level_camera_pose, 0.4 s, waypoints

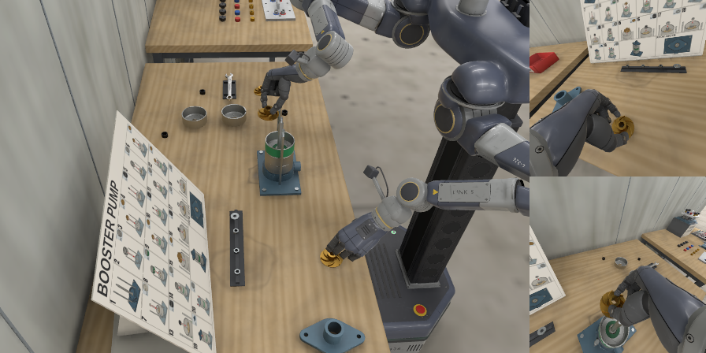R 29 713 991, -31 92 -25, -64 -1 77, 9, tips 15 30 124, 15 63 125, 7 45 63, -10 42 56, -22 42 51. L 202 904 685, -24 92 31, 78 -1 63, 19, tips 15 -23 125, 15 -70 125, 6 -44 74, -10 -40 66, -21 -39 59. Base. Camera 959, 2 70 71, 100 -2 0
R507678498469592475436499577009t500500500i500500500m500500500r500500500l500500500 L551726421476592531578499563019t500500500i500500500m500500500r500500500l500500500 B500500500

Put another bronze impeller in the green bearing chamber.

R516678498468592478443500582000t502510497i502490497r499501499l501499501 L551726421476592531577499564019r500500499
